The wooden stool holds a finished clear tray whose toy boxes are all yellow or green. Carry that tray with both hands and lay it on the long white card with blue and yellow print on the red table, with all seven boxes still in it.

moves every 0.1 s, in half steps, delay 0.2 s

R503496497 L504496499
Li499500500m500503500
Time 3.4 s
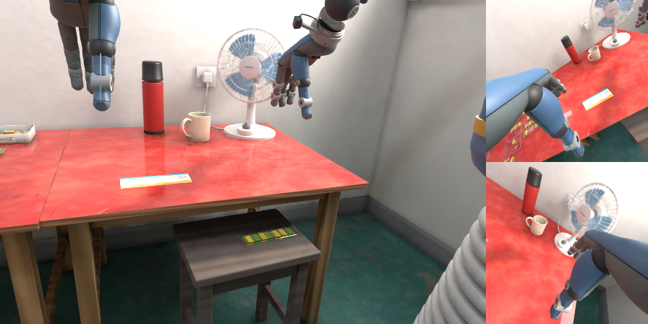C520 R540545502500600500465500594154t526483696i537667699m507668700r478668694e633401461 L434527409500600500535500406154t526517696i537333698m507332700r478331694e489364385

Li496500500m500531498r500517502
Li493500499m501569477r500566490
L501496498i492500499m503585440r502593454
Li494500499m503561433r504578417
Lm503525453r504535427
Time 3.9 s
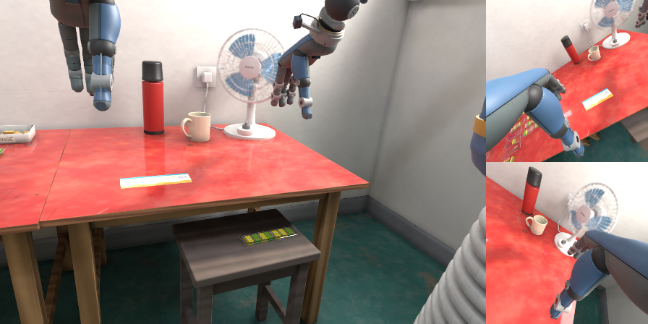C520 R540545501500600500465500594154t526483696i537667699m507668700r478668694e633401461 L434527409500600500535500406140t526517696i533334698m507369695r478359695e489364385

Lm501506482
Lm500502490r500500489
Lm500500493
hold
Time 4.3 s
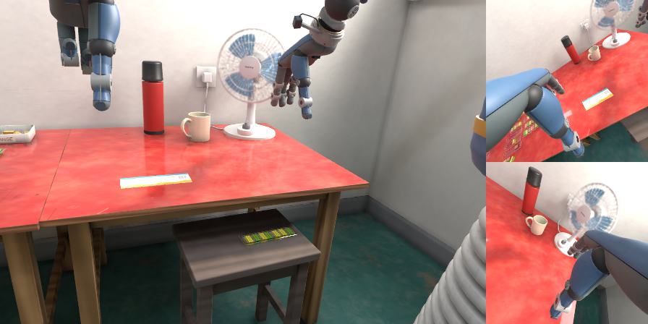C520 R540545501500600500465500594154t526483696i537667699m507668700r478668694e633401461 L434527409500600500535500406110t527518696i527334697m511430627r482435609e489364384

Ri498500500m500490500r500498500
Ri495500500m500459492r500469500
Ri492500499m501421463r501419478
Ri492500499m503419429r503403432
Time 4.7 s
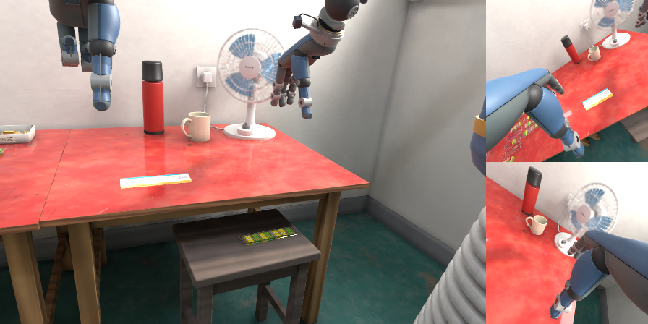C520 R540545501500600500465500594154t526483696i536667698m507661699r478666694e633401461 L434527409500600500535500406110t527518696i527334697m511430620r481436607e489364384

Rm504451439r503437418
Rr503480440
Rm501496489r501498481
Rm500499491r501500494
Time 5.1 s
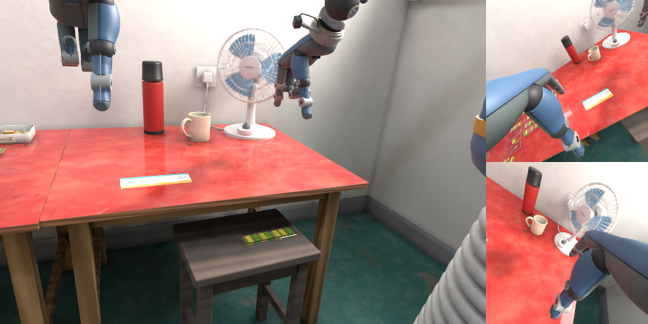C520 R540545501500600500465500594110t526482696i527663699m510573635r481565630e633401461 L434527409500600500535500406110t527518696i527334697m511430620r481436607e489364384

hold
Rr500501497
hold
hold
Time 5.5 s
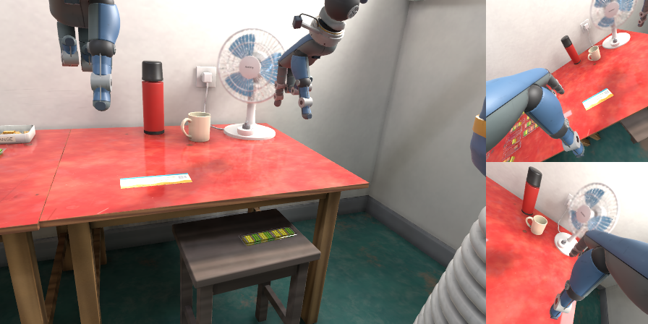C520 R540545501500600500465500594108t526482696i527663699m510570620r482564608e633401461 L434527409500600500535500406110t527518696i527334697m511430620r481436607e489364384

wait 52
R505498486e506520507 L516500498
R508500473500500502500e514528515 L532506497
R513504450e516524515 L556514495502500500500
R517508432501498506500e506514507 L577520494503500497500
R522512411502498510500e500508502 L597528493507500494500
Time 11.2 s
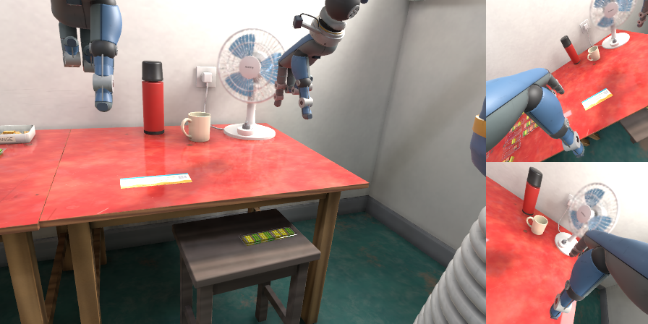C520 R540546499500600500465500594108t526482696i527663699m510570620r482565607e635403463 L436528409500600500535500406110t526518696i527334697m511430620r481436607e489364385

R524514394501496514500 L611536490510500491500
R528516382500496516500 L620540486516500488500
R530518382501494520500 L624542485517498486500
R532518382501494522500 L626540487519498483500
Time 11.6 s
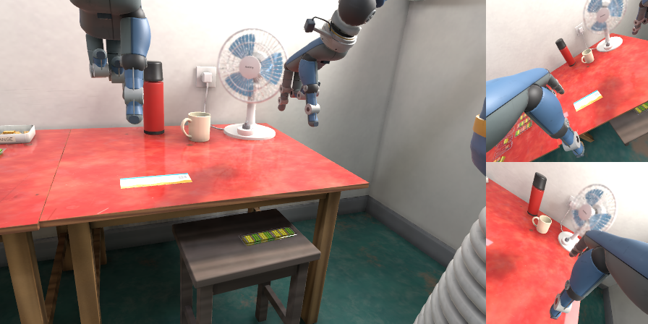C520 R543548485493600502464496593108t527482696i527663699m510570620r482565607e636402464 L452533408503600504536503407110t527518696i527334697m511430620r481436607e489368388

R532520382502494524500e511546514 L627542488521498483500
R531520380500494525500e507558511 L626542487520500481500
R531522380499494523500e507566511 L626542487520500481500
R529520378499494521500 L624540487520500481500
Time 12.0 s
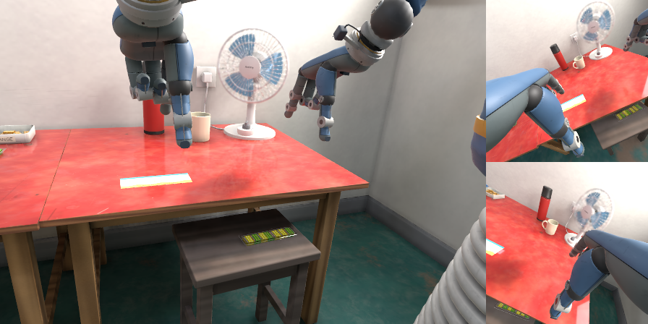C520 R547550466480598504462488592108t527482696i527663699m510570620r482565607e638408466 L473540407510598515537510408110t527518696i527334697m511430620r481436607e482378385

R529520380501494520500 L625542489519500483500
R527520379500494516500e495588495 L627542488515500486500
R527520381499496513500e501598496 L627542488512500489500
R525520387e495592489 L623538489
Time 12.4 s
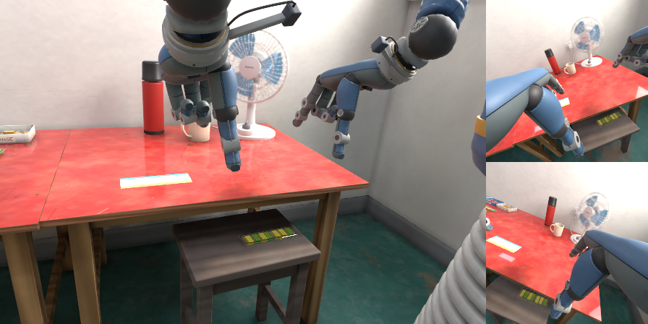C520 R550553448469595504461483590108t527482696i527663699m510570620r482565607e637416466 L492547406517595525539516409110t527518696i527334697m511430620r481436607e475389383

R522518394499498504500e497586488 L615536491
R519514407e501582487 L601532493
R517510422e503574487 L585526494501502496500
R513508441e506558490 L565518495
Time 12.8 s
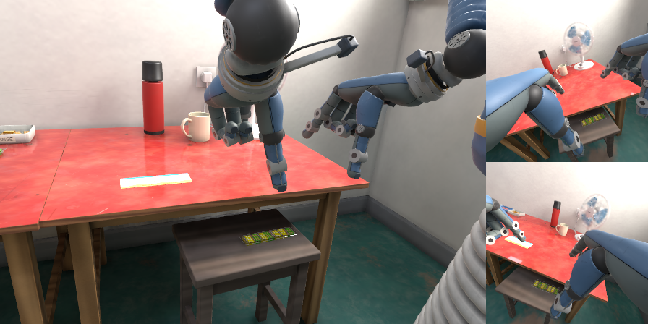C520 R554556430463593504461480590108t526482696i527663699m510570620r482565607e636431464 L512554404520593529540520410110t527518696i527334697m511430620r481436607e472406384

R509506459e509544496 L547512497
R505502476 L526506498
hold
hold
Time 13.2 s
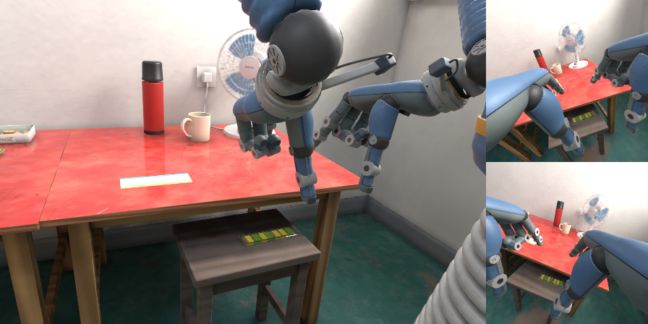C520 R556558418463593504460480590108t527482696i527663699m510570620r482565607e636442462 L524558403521593530540519411110t527518696i527334697m511430620r481436607e473417387

R503498497
hold
hold
hold
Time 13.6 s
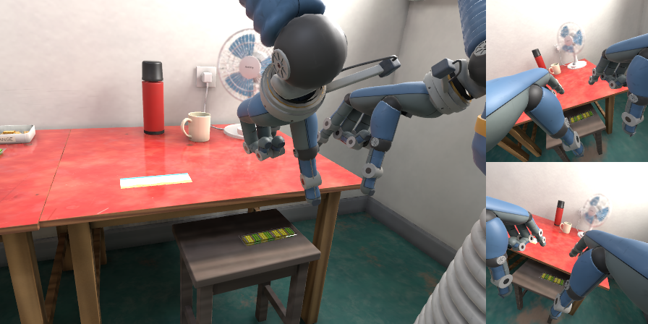C520 R556558417463593504460481590108t526482696i527663699m510570620r482565607e637443462 L525558404522593530540519410110t527518696i527334697m511430620r481436607e474418387

hold
R504496499 L504494499
hold
hold
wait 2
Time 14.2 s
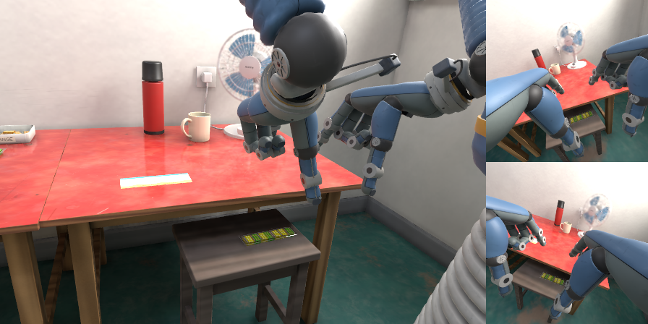C520 R556558417463593503460481590108t526482696i527663699m510570620r482565607e637443463 L525558404522593530540519410110t527518696i527334697m511430620r481436607e474417387

hold
R501502498 L503502497
R501510498e502514500 L503510497e503512503
R501522498e502526501 L502522500e503524503
R502534500e502540501 L502534500e503536503
R502544500e500548502 L502544500e500546502
R502554500e500556500 L502554500e500556500
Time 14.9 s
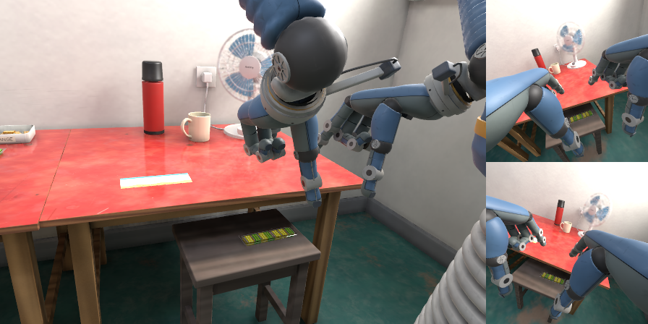C520 R556560417463593503460481590108t526482696i527663699m510570620r482565607e637445462 L525560403522593530540519410110t527518696i527334697m511430620r481436607e474419387

R502562500e500562498 L502562500e500564500
R502562500e500562498 L502562500e500564500
R502560500e500562498 L502560500e500562502
R502556500e500558500 L502554500e500558502
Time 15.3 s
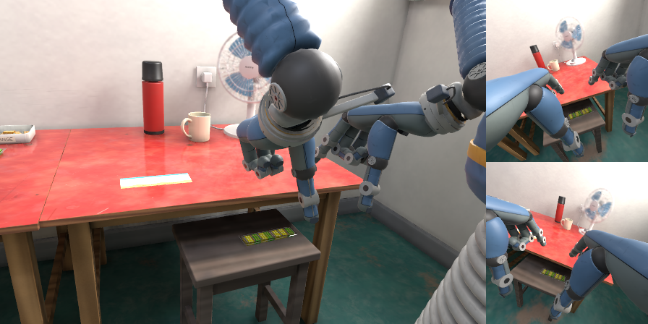C520 R556569417463593503460481590108t526482696i527663699m510570620r482565607e637454462 L525569404522593530540519410110t527518696i527334697m511430620r481436607e474428387

R502554500e500558500 L501554498e500556502
R502556500e500560500 L501556498e500558500
R502556500e500560500 L501556498e500560500
R502558500e500560500 L502556500e500560500
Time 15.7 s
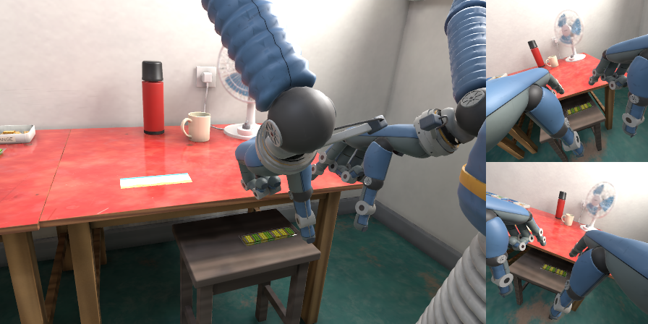C520 R556581417463593503460481590108t526482696i527663699m510570620r482565607e637467462 L525581404522593530540519410110t527518696i527334697m511430620r481436607e474441387

R502556500e500558500 L502556500e500558502
R502556500e500558500 L502554500e500558502
R502554500e500558500 L502554500e500556502
R502554500e500558500 L502554500e500556500
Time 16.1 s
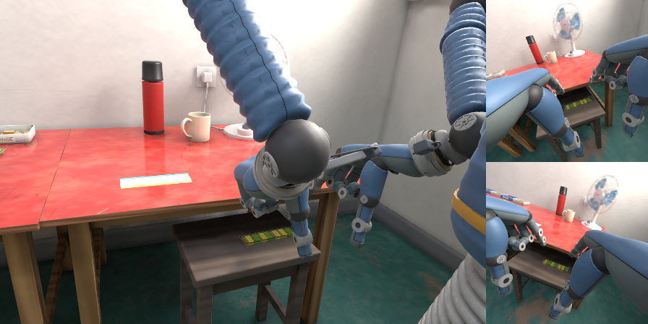C520 R556591417463593503460481590108t526482696i527663699m510570620r482565607e637476462 L525591404522593530540519410110t527518696i527334697m511430620r481436607e474451387

R502554500e500558500 L502556500e500558500
R502556500e500560500 L502556500e500558500
R502556500e500560500 L502554500e500558500
R501556498e500560500 L502554500e500558502
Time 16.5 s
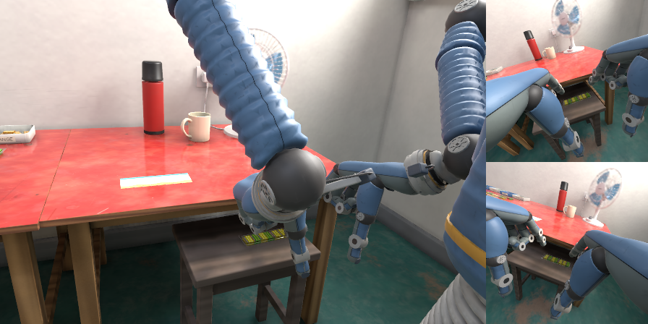C520 R556599417463593503460481590108t526482696i527663699m510570620r482565607e637484462 L525599404522593530540519410110t527518696i527334697m511430620r481436607e474458387

R501556498e500560500 L501554498e500558502
R501554498e500560500 L501556498e500558502
R502550500e502556501 L502550500e500554500
R502542500e503548503 L502542500e500544500
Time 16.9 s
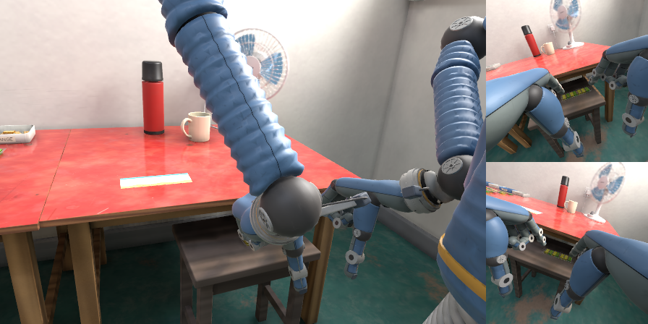C520 R556609417463593503460481590108t526482696i527663699m510570620r482565607e637494462 L525609404522593530540519410110t527518696i527334697m511430620r481436607e474468387

R502530500e501536504 L502530500e500532500
R502518500 L502518500
hold
hold
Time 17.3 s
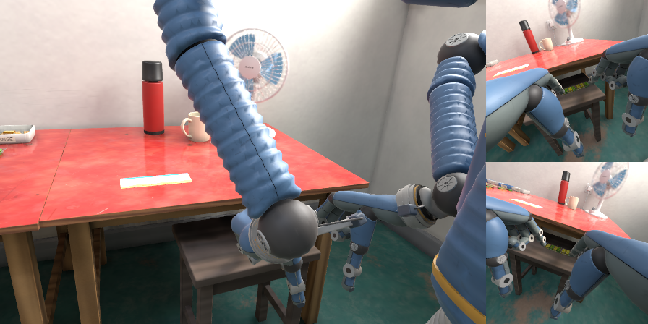C520 R556617417463593503460481590108t526482696i527663699m510570620r482565607e637502463 L526617403523593530540519410110t527518696i527334697m511430620r481436607e474476387

hold
hold
hold
hold
hold
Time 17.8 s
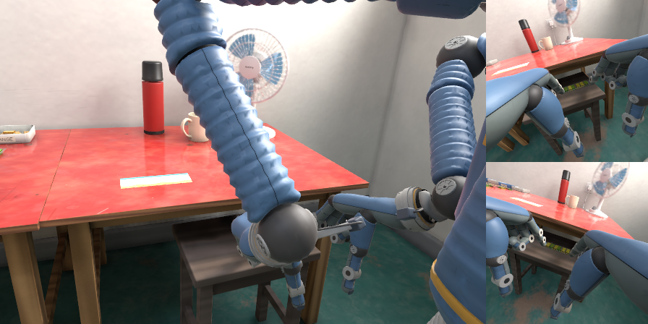C520 R556618417463593503460481590108t526482696i527663699m510570620r482565607e637503463 L526618404522593530540519410110t527518696i527334697m511430620r481436607e474477387

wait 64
R496504511504502501500 L496504509505500503500
R489512525509502502500 L491512523508500506500
R482522543515502505500e498526490 L481524540514500509500
R475528557522502505500e513550493 L476530555517498512500
R472530564524502507500e514556490 L472532562522498513500
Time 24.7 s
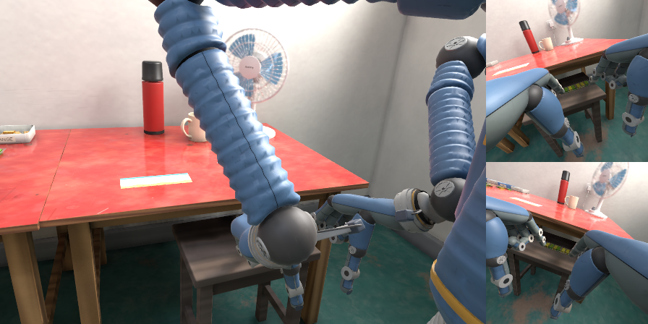C520 R556619419463593505461479589108t526482696i527663699m510570620r482565607e637504462 L525619405521593531539521411110t527518696i527334697m511430620r481436607e474479387

R473528568527502508500e505546486 L472530566522498515500
R476524563523500509500e497528486 L475524559522498513500
R479518552518500508500e495522487 L479518550517498510500
R483512541514500507500 L483512539512500507500
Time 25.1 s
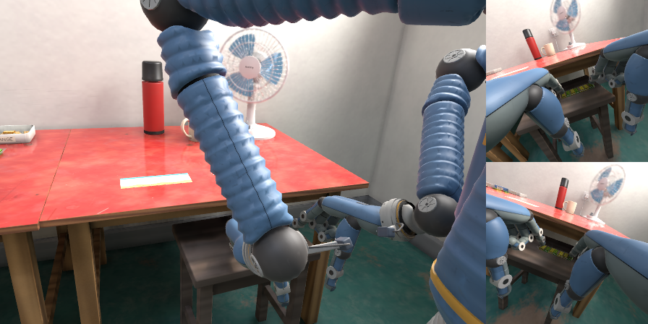C520 R551624429460590517462467586108t526482696i527663699m510570620r482565607e638511460 L520625415515590541538533414110t527518696i527334697m511430620r481436607e475488388

R488506529 L487506530509500504500
R493502516505500503500
L497498507
hold
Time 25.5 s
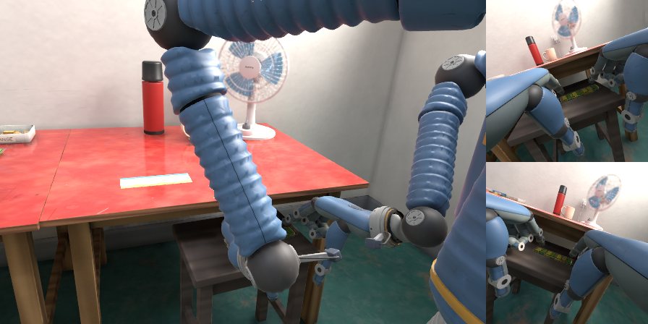C520 R547627438457587525463457583108t526482696i527663699m510570620r482565607e637514459 L516628424511587549536542417110t527518696i527334697m511430620r481436607e476494389

hold
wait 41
R498502509 L498502509500500502500
R495510515502500501500 L495510515502500501500
R494516518e508518498 L494516518
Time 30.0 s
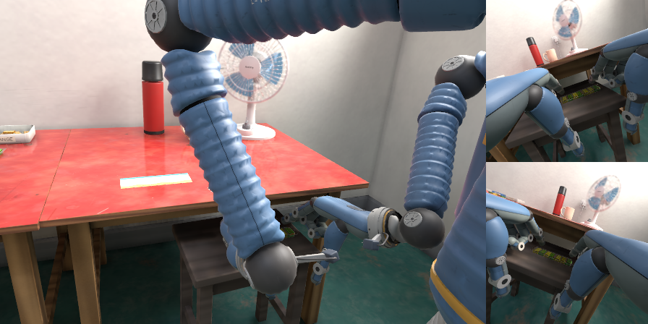C520 R547627439456586526464457583108t526482696i527663699m510570620r482565607e637514459 L516628424510586550536543417110t527518696i527334697m511430620r481436607e476494389

R495518514e516528500 L495518514
R497512507500500500500e523530503 L497512507
R502506500e524526505 L501506498498500500500
R508498484495502497500e518514506 L508496482494500499500
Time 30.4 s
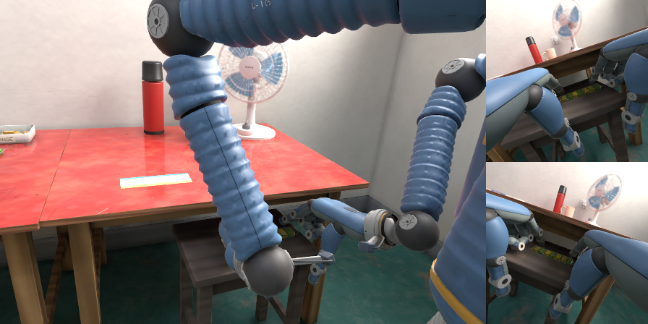C520 R546630441456586526464456582108t526482696i527663699m510570620r482565607e638516458 L515630427510586550536544418110t527518696i527334697m511430620r481436607e477496389

R514490466489502496500e512506505 L513490468489502496500
R518484453485502495500e508498506 L517484457486502493500
R521484448485502495500 L517482451486504491500
R520484446483502496500 L516482447486504491500
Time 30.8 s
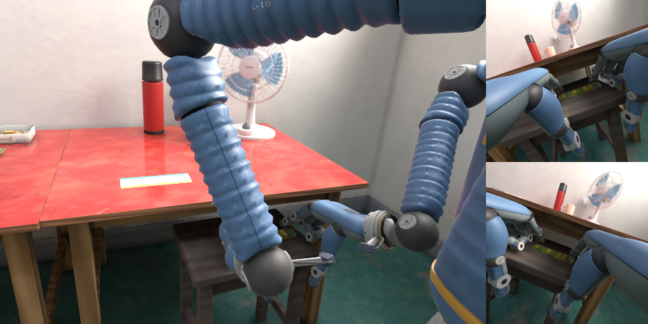C520 R547631439458587525464459584109t526482696i527663699m510570620r482565607e641519459 L516631425511587548536541417110t527518696i527334697m511430620r481436607e477495389

R520482444483502496500 L516482447486506491500
R520482444483504496500 L516482447483506490500
R520482446483504498500 L517482451485506489500
R519486450483502498500 L514484456485506489500
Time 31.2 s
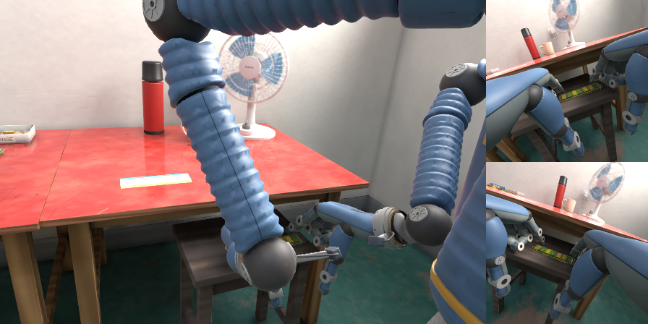C520 R550629430460590516464468588109t526482696i527663699m510570620r482565607e642518460 L518629416516590540536533413110t527518696i527334697m511430620r481436607e475490388

R517488457484502500500 L513486460488504491500
R513490466488500501500 L510488471490504492500
R509490477492500500500 L507490478
R504484493494500501500e512498509 L503486493497502495500
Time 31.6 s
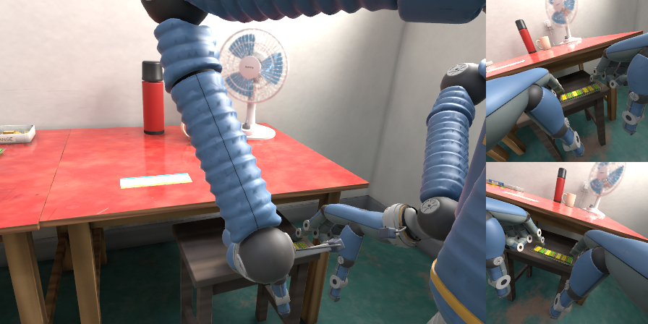C520 R553626420462592508466478591109t527482696i527663699m510570620r482565607e643519461 L521627407523592531535522409110t527518696i527334697m511430620r481436607e474483388

R499478506497500503500 L497480505499502494500
R497470515496498507500 L493470514503502493500
R496468517496498509500t500504501i499495501 L493466516502502491500t500496501i499513502
R496474517498498509500t500511502i500487501 L495472515503502493500t500489502i500520503
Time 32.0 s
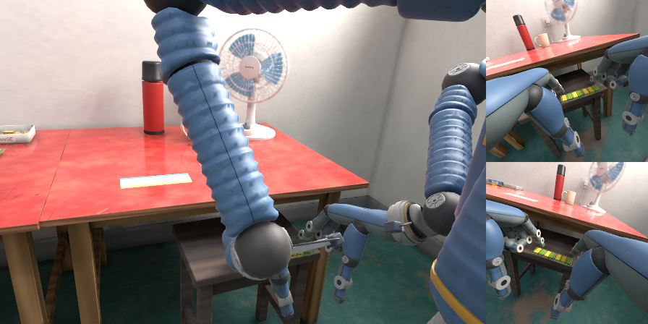C520 R554625418461592505466481592109t527482696i527663699m510570620r482565607e645518462 L522625406526592529535519408110t527518696i527334697m511430620r481436607e474480388

R497484513497498507500i500489500 L497484513503502495500i500518502
R496492511499498506500t500514501i500493499 L499492513503500495500t500486500i500513500
R498496509499498506500t500511500i500492499 L500496510t500489500i500511500
R497496507499498506500t500510500i500488500 L500496508503500495500t500490500i500511500
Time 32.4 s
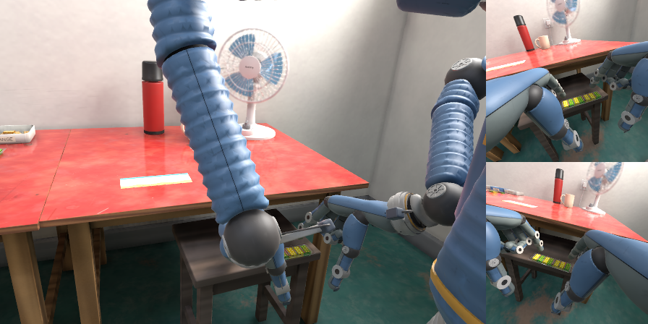C520 R553621421457590503465481592092t527492698i527650701m510570620r482565607e648515465 L521621408531590530534519408091t527508698i527352700m511430620r481436607e473475387

R499498504497500507500t500509499i500488500 L499496506t500488500i500512500
R499498504497500507500t500510500i500488500 L499496504503502497500t500489500i500511500
R501498504t500510500i500488500 L501496504503502495500t500490500i500511497
R501496506499498506500t500511500i500488499 L501496504t499490500i501512489
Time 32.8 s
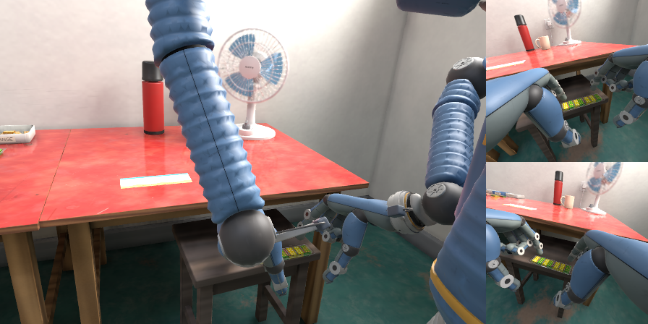C520 R552620422454589501465481592070t527507698i527637700m510570620r482565607e650515466 L521621410533589531535519408067t527492698i527369700m511430620r481436607e473475386

R501498504t500510500i501488491 L501496506501500496500t500490500i503512482
R499498504497498507500t499510500i502489485 L499496506501500498500t500490500i501504491
R499498502t500509496 L499496506503500495500t501491495i502503492
R501498504497500507500t501510490i501497491 Lt502490489
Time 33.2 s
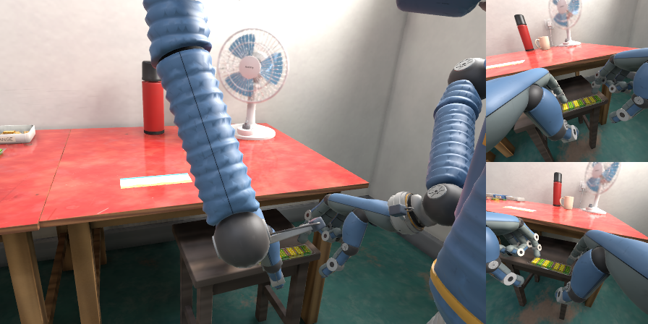C520 R552620423451587501465480592051t527519698i527622697m510570620r482565607e651515467 L521621411536588532534519408048t526481698i528384688m511430620r481436607e473475386

R501496504t502510483i501498494 L500498502503500495500t502489482i501502496
R501496504499500506500t501506487 L500498502t501490493i500503498m500500499r500500499
R501498504499498506500t501505489 L499496504501502496500t499493502i501507497m500500496r500499496
R501498504497498507500t500501501i500498499m500500499r500500499 L499496504501502496500t499502502i500499500m500501500r500499500
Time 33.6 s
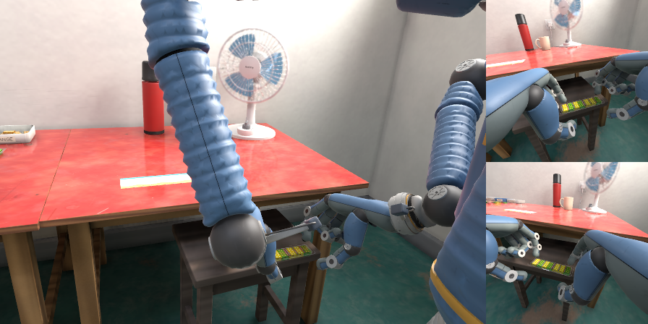C520 R551620424448586499466480592034t528532688i529614682m510570620r482565607e653516468 L521620412538586533535520408032t529466687i530387681m511430620r481436607e472475385

R501498504497498507500t501500500i500500501m500500501 L499496504t501501493i500497501m500500501r500500501
R501498504t500500502i500499500m501500500 L499498504503500497500t501502492
R499498504499500506500t500501497i500501500m500500501 L501498504503500497500
R499498504499500506500t500501497r500500501 L500498502503500495500t500500497
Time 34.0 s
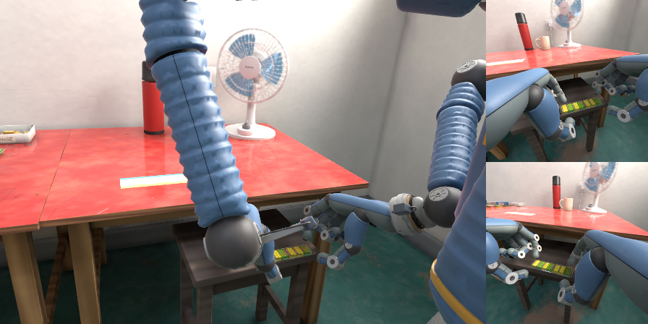C520 R551620424446584498465480592030t529536682i530612680m510570619r482565606e654516468 L521620413540585533534520408028t529463685i530388680m511430619r481435606e472475384

R501500504497498507500 L500498502
R501498504 L499498504501502496500
R501498504497498505500
R499498504499500506500 L499498504503502495500
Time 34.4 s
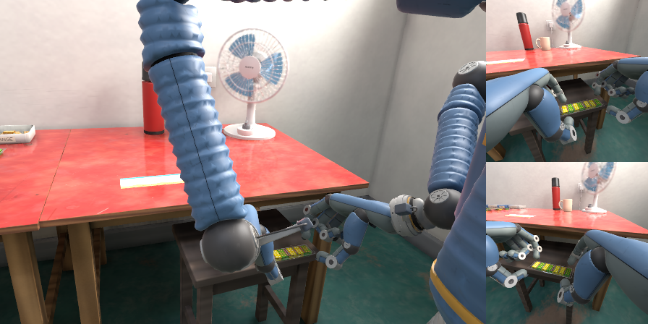C520 R550620425443582497466479592029t529537679i530613680m510570620r482565607e656517469 L521620413542584535535520408029t529463678i530387680m511430619r481435606e471476383

R499498504499500506500 L501498504
R501500504499500506500 L499498504503500495500
R501500504497498507500 L499498504
R501500504 L499498504503500495500
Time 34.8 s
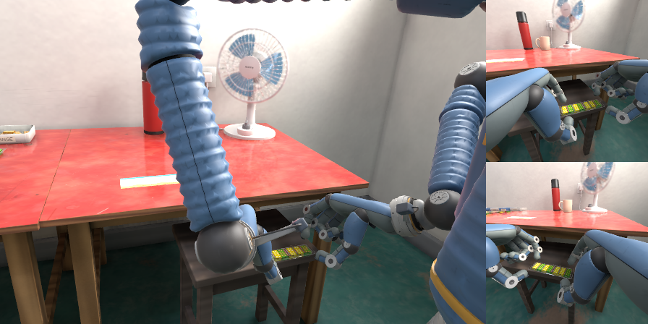C520 R550621426440580496466479592029t529537678i530613680m510570620r482565607e658518469 L520621414545582535534520408028t529463678i530387680m511430619r481435606e471477383

R499500504497498507500 L499498504
R499500504 L499500506503500495500
R499502506499500506500 L499500506
R500502508499500504500e515510501 L500502510501502498500
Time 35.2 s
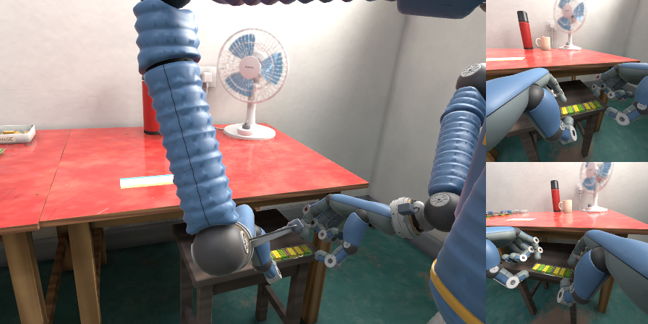C520 R550621427438578494465479591029t529537678i530613680m510570620r482565607e659518470 L520621415547581536535521408028t529463678i530387680m511430619r481435606e471478382

R498504511499500504500 L498502511
R496504511 L497504513
R496506511 L496506511
R497504507
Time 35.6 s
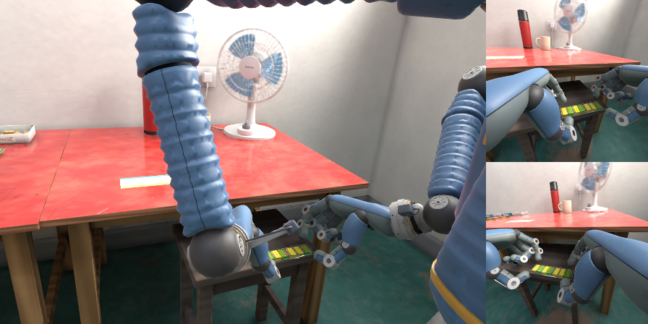C520 R549622428436576494466479592029t529537678i530613680m510570620r482565607e661520470 L520622417549579536534521408028t529463678i530387680m511430619r481435606e471479382

hold
L502498500
hold
hold
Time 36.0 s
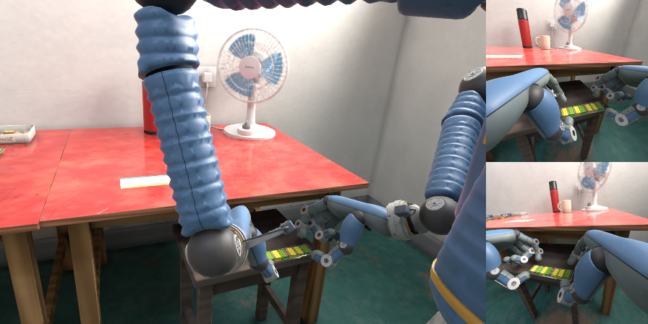C520 R548623429435576493466479592029t529537678i530613680m510570620r482565607e662520470 L519623418549579536534521408028t529463678i530387680m511430619r481435606e471480383

R501500498498500500500 L500500500498500499500
R500502498493500497500 L499502502493500497500
R498506500489500496500 L497506505488500495500
R499508502485502495500 L499508504486502495500
R501510504485502495500 L499508504486502495500
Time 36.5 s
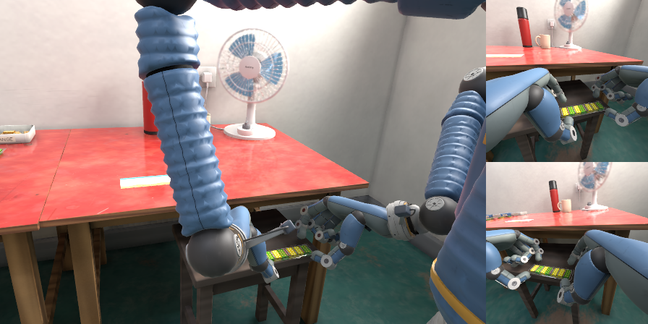C520 R548623429436576493466480592029t529537678i530613680m510570620r482565607e662520470 L519623418549579535534519408028t529463678i530387680m511430619r481435606e471480383

R501508504486502495500 L499508504487502497500
R500506502491500496500 L499506504489502496500
R500504502493500497500 L500506502491500498500
R502504501 L500504500
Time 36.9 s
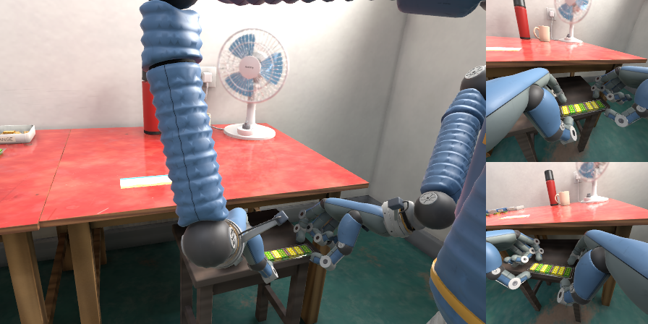C520 R548625429438577486466489594029t529537678i530613680m510570620r482565607e663519471 L519625419553580529534511407028t529463678i530387680m511430619r481435606e473477386

R502504501 L500504500
R502504500 L501504498i499499500
R502496500 L501496498
hold
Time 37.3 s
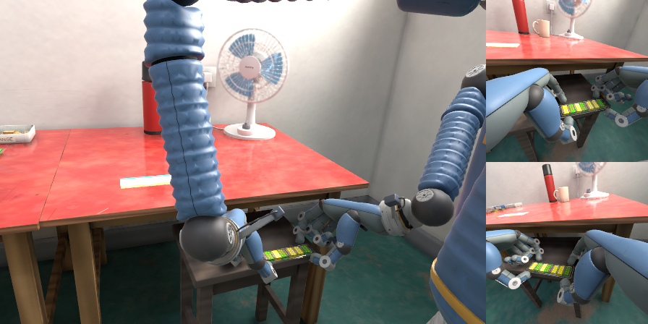C520 R548626429438577484466492594029t529537678i530613680m510570620r482565607e664519471 L519626419554580526534507406028t529463678i531388680m511430619r481435606e474476387

hold
Ri499500501 Li499499501
hold
hold
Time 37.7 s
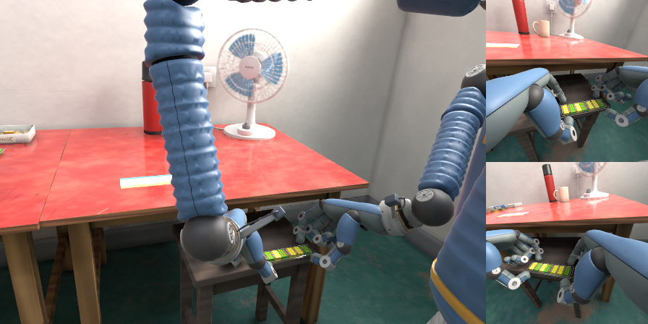C520 R548626429439577484466492594029t529536678i530613680m510570620r482565607e664518471 L519626419553581526534507406029t529463678i530387680m511430619r481435606e474476388

R500492498 L500492500
R500488498t501505498i501497498 L500490500t500496498i500504498
Rt501512498i502489498 L502488500t500488498i501512498
Rt500500499i500499500 L502492500t500499500i500502500m500500499
Rt500501499i500500499m500500497r500500498 Lt501501500i500499500m500501495r500500496
Ri500500498m500499495r500500495 Lt501496499i501503499r500500495
